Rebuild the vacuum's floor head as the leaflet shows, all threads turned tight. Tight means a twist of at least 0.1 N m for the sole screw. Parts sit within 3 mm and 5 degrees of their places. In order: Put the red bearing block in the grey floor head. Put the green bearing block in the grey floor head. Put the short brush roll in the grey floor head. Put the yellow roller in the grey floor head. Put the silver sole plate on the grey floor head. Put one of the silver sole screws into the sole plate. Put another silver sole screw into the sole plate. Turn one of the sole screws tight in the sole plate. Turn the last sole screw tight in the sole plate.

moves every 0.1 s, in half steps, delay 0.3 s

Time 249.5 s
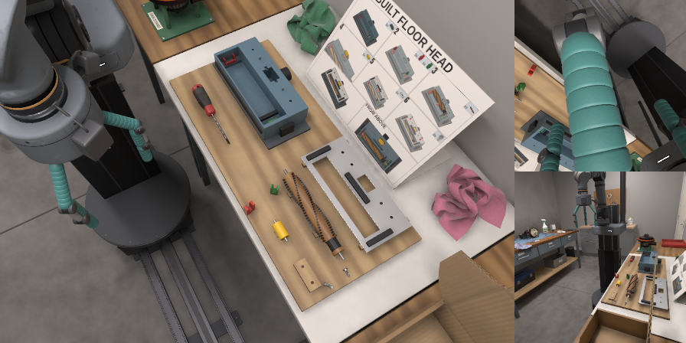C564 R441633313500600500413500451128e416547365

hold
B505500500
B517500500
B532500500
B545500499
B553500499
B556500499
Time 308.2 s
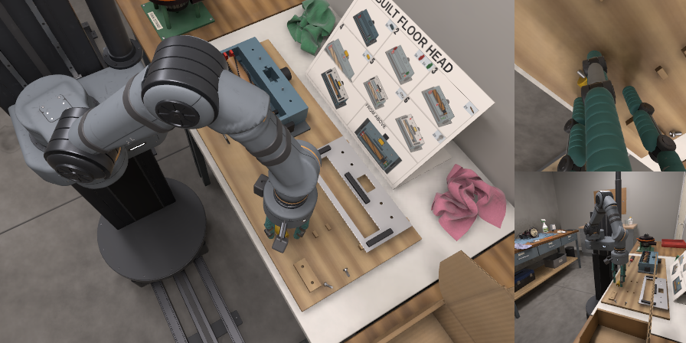C564 R514713320500600500587500550053e477594325

hold
hold
hold
R500500500500500500497
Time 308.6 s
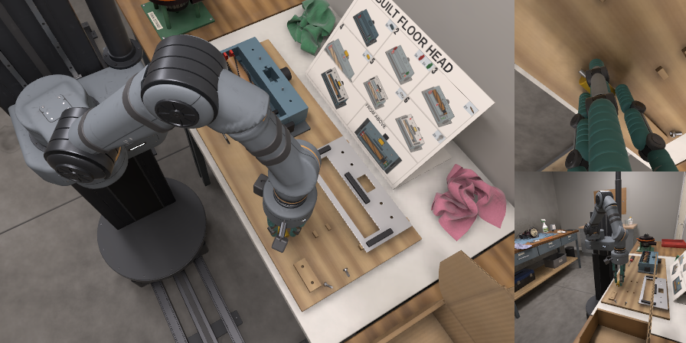C564 R514713320500600500587500550034e477594325

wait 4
R500478512500500500490
R500456530500500500490
R498446560500498500490
R495448584
R497454600500498500500
R497462604
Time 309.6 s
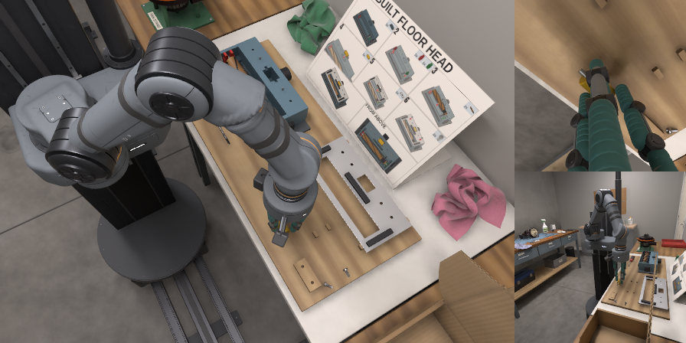C564 R514708323500600500587500550034e475591328

R495470606500498502500
R497476606500496502500
R497480608
R495482610502498500500
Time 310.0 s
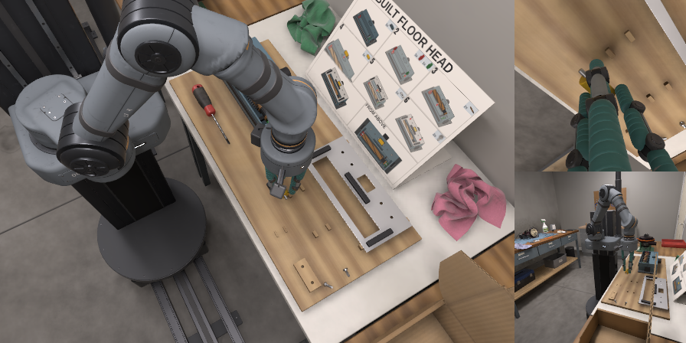C564 R513698343501600500586500551034e470584340

R497484610502496500500
R497486610
R497490610502498500500
R495492610502498500500
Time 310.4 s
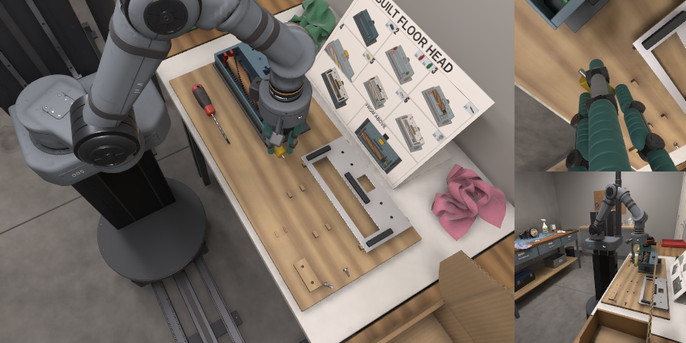C564 R512694364500600499585500552034e469582353

R495496610502496500500
R497498610
R497502610500498500500
R495508608500498500500
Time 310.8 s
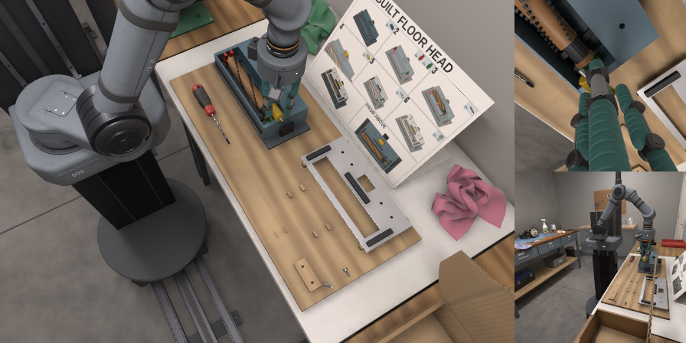C564 R511691391500600500584500554034e470583367

R497512590
R498510568
R500506536
hold
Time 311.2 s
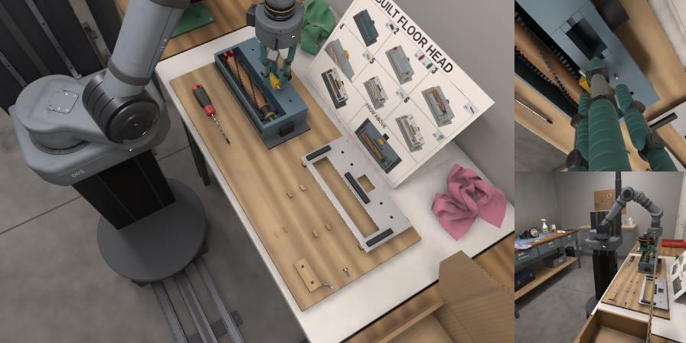C564 R510691415499600499583501556034e472587383

hold
hold
hold
hold
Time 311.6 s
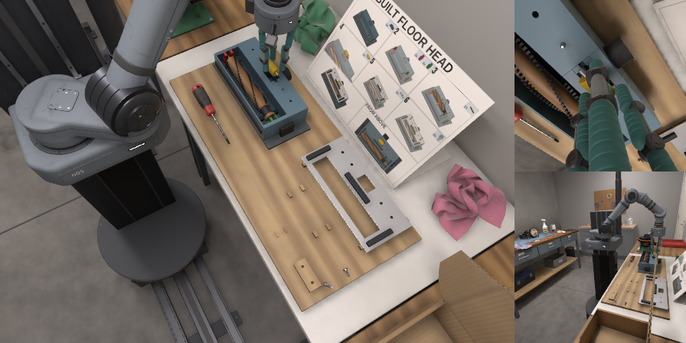C564 R510693424500600500583500556034e473589389

R498508500500506500500
R498516500498512498500
R498520500498512498500
R498520500
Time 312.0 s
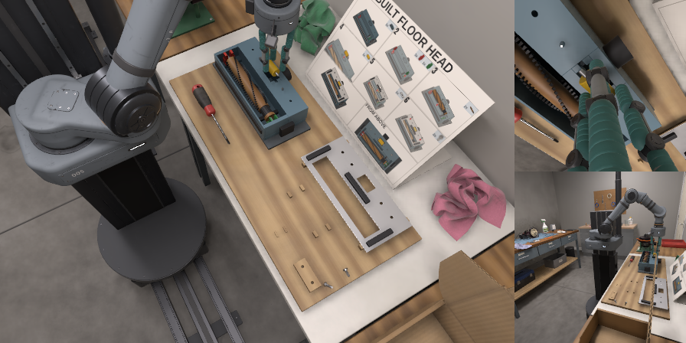C564 R510693424500600500583500556034e473589389

R500518500500502500500
R500514500
R500508500
hold
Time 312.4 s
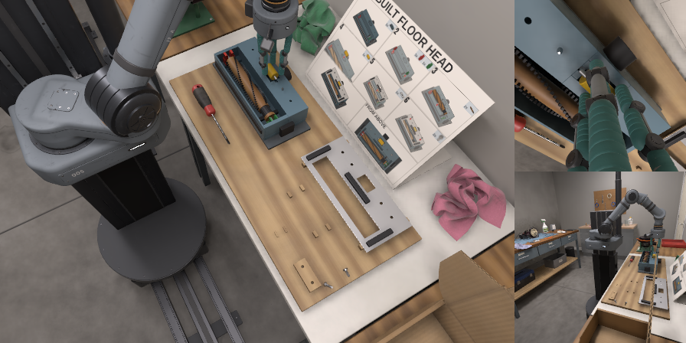C564 R509697424501600499587500550034e474590391

hold
hold
R500500500500500500510
R500500500500500500509
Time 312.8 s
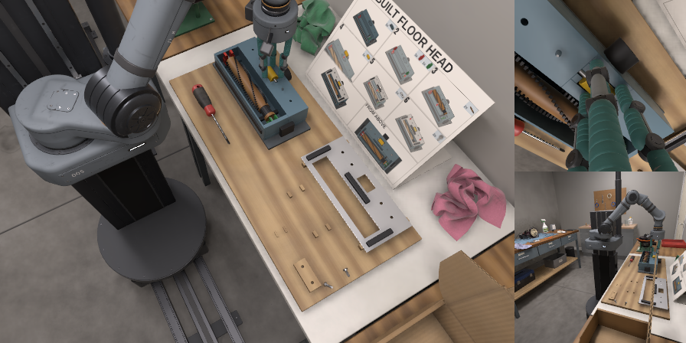C564 R509699424501600499587500550033e475591391

hold
hold
hold
hold
hold
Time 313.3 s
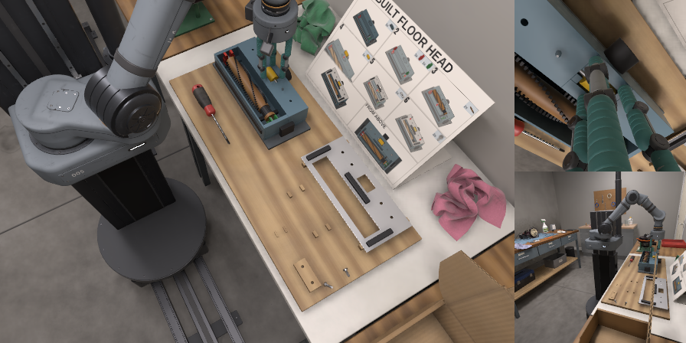C564 R509699424501600499587500550043e475591391

hold
R506484490500500500494
R516468476
R534470448
R551482422
R561492408
